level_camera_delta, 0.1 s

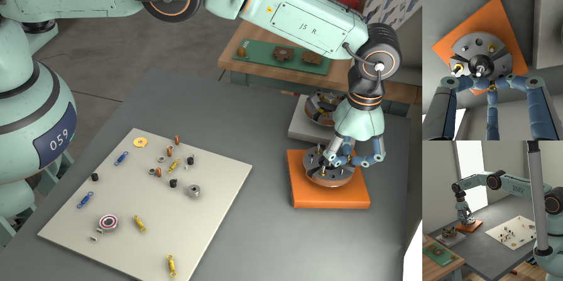R 272 657 667, 0 100 0, 88 0 48, 11, tips 0 -14 132, 12 7 132, -12 7 132. Base. Camera 717, 0 67 74, 100 0 0

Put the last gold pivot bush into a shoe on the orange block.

R500503500500500500497t500502499i499500499m501499499 B500500500
